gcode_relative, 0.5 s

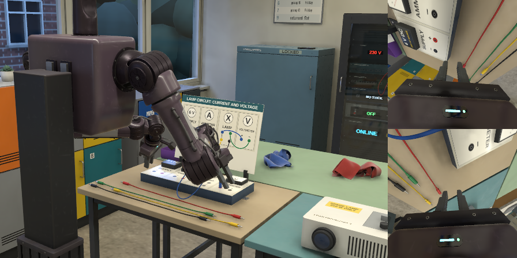R 508 -242 959, 25 -40 -88, 91 -22 36, 23. L 522 149 960, 29 39 -88, -93 -9 -34, 23. Base. Camera -906 -1023 1546, 81 54 -23, 56 -83 2

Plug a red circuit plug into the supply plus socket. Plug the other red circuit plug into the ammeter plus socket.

T1 G91 G1 X-29.9 Y-23.4 Z-46.6 A-13.3 B19.1 C3.0 S22.7
T2 G91 G1 X-29.3 Y57.7 Z-44.9 A14.9 B17.3 C-1.5 S22.7
